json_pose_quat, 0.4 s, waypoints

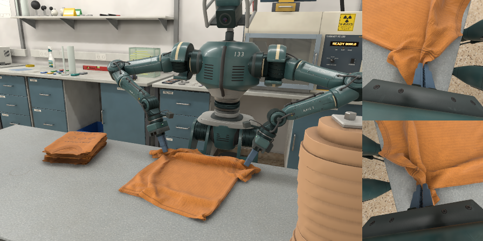R 312 -194 834, 16 41 -90, 99 -7 15, 4. L 312 154 833, 16 -41 -90, -99 -7 -14, 2. Base. Camera 1321 219 1302, -90 -31 -29, -33 94 2
{"right": {"position": [0.312, -0.194, 0.834], "rotation": [0.096, -0.700, -0.676, -0.207], "gripper": 0.004}, "left": {"position": [0.312, 0.154, 0.833], "rotation": [0.097, 0.700, -0.677, 0.205], "gripper": 0.002}, "base": [0.000, 0.000, 0.000]}

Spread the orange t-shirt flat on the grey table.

{"right": {"position": [0.312, -0.193, 0.832], "rotation": [0.095, -0.700, -0.677, -0.206], "gripper": 0.000}, "left": {"position": [0.312, 0.154, 0.831], "gripper": 0.004}}
